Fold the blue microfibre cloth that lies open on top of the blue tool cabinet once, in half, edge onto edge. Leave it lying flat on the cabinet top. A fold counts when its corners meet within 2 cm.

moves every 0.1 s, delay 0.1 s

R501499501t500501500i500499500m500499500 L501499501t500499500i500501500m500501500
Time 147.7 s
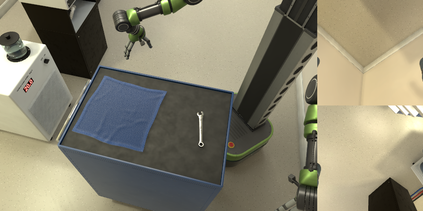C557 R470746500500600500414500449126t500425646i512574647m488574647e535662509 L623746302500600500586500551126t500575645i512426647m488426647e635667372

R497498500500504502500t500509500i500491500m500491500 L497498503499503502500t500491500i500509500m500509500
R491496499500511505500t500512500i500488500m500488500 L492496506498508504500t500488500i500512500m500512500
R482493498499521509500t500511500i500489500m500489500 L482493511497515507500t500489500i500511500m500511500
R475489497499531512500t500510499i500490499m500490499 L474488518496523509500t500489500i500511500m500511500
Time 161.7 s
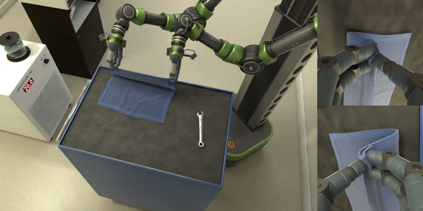C557 R445719446482589457532546583000t500489644i512504644m488502645e542702508 L513718427490588454477453415000t500510645i512496646m488497646e602705445

L499503489
hold
hold
hold
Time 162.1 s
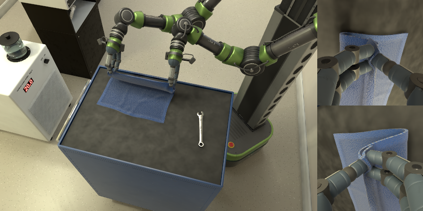C557 R444720442482588457532547582000t500489644i512504644m488502645e541701505 L512719423490588454477453415000t500510645i512496646m488497646e602706442

hold
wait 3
R499504495501500500500 L500505494501500500500
R497510490502500499500 L497511489503500500500
R494516483503500498500 L494518481504500500500
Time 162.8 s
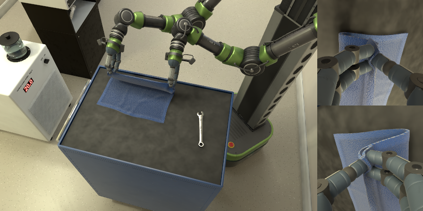C557 R444720442482589457532546583000t500489644i512504644m488502645e540701505 L512720422490588454477453415000t500510645i512496646m488497646e602706442

R491520477503501497500 L492522475506500501500
R489521473504501497500 L491523471506500501500
R489520472504501497500 L490522470506500501500
R490516474503501497500 L491519472506500501500
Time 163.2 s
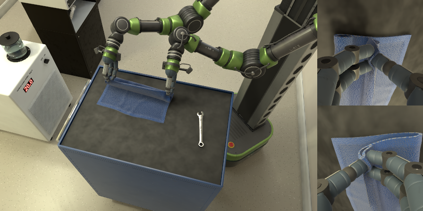C557 R441727434485591461534542584000t500489644i512504644m488502645e537697501 L509727415489591459477458412000t500510645i512496646m488497646e601706439

R492512478503501498500 L493515476505500501500
R494508483502500498500 L495511481504500501500
R496505488 L497508486
R498502493 L498504491502500501500
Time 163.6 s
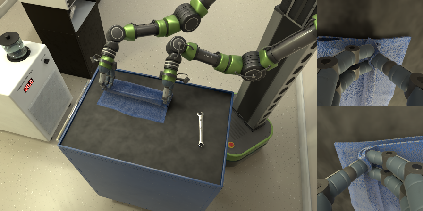C557 R438732427488592464536538585000t500489644i512504644m488502645e532690496 L506732408489592463477462411000t500510645i512496646m488497646e600706435

hold
hold
hold
hold
Rt500524486i500484491m500482489 Lt500475485i500519489m500520488
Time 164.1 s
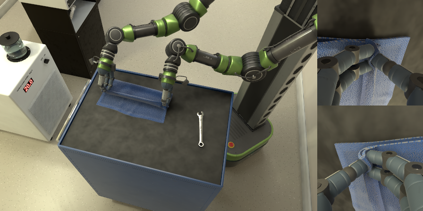C557 R437732426488593464536538585000t500489644i512504644m488502645e530687495 L505732406488593464477462410000t500510645i512496646m488497646e600705434

Rt500508495i500500498m500500497 L502500499t500492494i500502496m500502496
Rt500488501i500519502m500520501 Lt500513500i500481500m500481500
Rt500480502i500525502m500525501 Lt500521501i500475501m500476501
Rt500477502i500526502m500528501 Lt500523502i500472502m500472501
Rt500486501i500514501m500516501 Lt500514501i500484501m500484500
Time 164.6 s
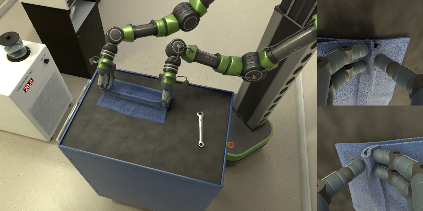C557 R437732426488593464536538585009t500485643i512512645m488511645e530687495 L505733406488593465477463410008t500514643i512489645m488489645e600705434

Rt500496500i500505500m500507500 Lt500504500i500494500m500493500
hold
R501499497m500499500 L501499497499500500500i500501500m500501500
R500498494499501501500 L500498493498500501500m500501500
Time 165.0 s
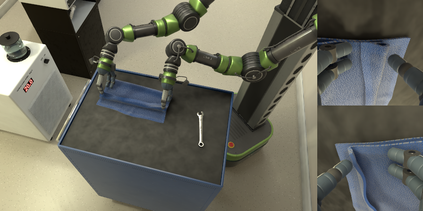C557 R437732426488592464536538585045t500468645i512530646m488531646e530687495 L505733406488593465477463410045t500532645i512469646m488469647e600706434

R498497489497501501500 L497498487496500501500i500501500
R497497484495501502500 L495498481495500502500
R496497480493500503500 L494498476493500502500
R495498478492500503500 L493498472492500503500
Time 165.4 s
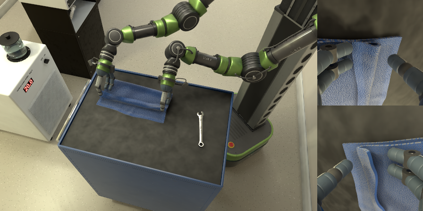C557 R436732423487591462536540584044t500469645i512530646m488530646e529686494 L504732403487591461478459411045t500531645i512470646m488470646e600705433

R494498477491500503500 L492497471492500503500
R494497477491500503500 L492497470492500503500
R496493481493500503500 L494493476493500503500
R498486488 L497487485
